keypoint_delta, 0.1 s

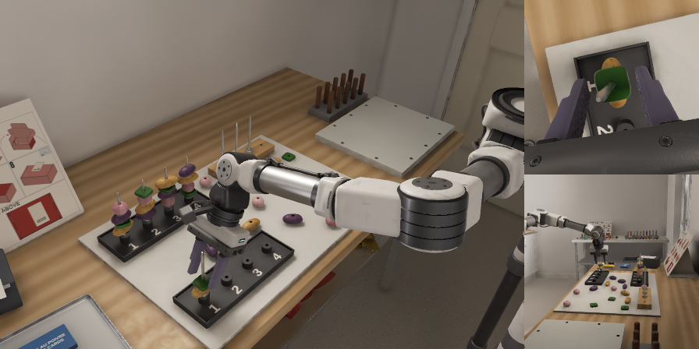R -81 728 670, -28 90 -33, -76 0 64, 46. Base. Camera 1643, 3 58 81, 100 -5 0

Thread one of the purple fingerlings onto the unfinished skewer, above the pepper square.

R501489514510500498503500490 B500500500
